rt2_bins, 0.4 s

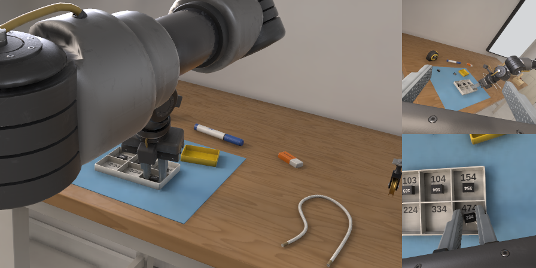R 661 -118 20, 38 6 -92, 17 -99 0, 21. L 508 321 288, 67 -74 -7, -69 -66 31, 110. Camera -209 -501 536, 87 29 -41, 36 -92 11

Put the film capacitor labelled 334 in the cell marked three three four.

0 128 128 132 128 128 128 222 128 128 128 128 128 128 0
